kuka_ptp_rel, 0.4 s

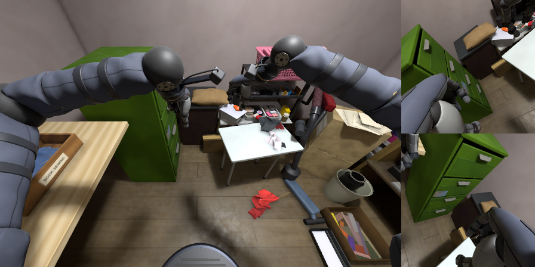R joints 97 44 -80 97 86 -68 17, 586 -133 1003, 1 0 -100, 79 61 0, 21, tips 15 22 124, 15 72 125, 6 44 75, -10 40 66, -22 39 59. L joints 99 29 -79 115 68 -97 86, 495 48 1006, -3 -5 -100, -100 -6 3, 22, tips 15 -21 124, 15 -72 125, 7 -43 74, -10 -40 66, -21 -39 59. Torso joints 590. Base. Head 0 45. Camera 130 -1 1304, 71 0 -71, 0 -100 0

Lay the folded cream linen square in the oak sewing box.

R: PTP_REL {A1 0.02, A2 -0.15, A3 -0.01, A4 0.02, A5 -0.08, A6 -0.03, A7 0.18}
R: GRIP(20.9)
L: PTP_REL {A1 -0.02, A2 0.20, A3 0.05, A4 0.13, A5 0.03, A6 0.01, A7 -0.07}
SET_base({forward -14.2, left 0.6, turn_left -4.43})
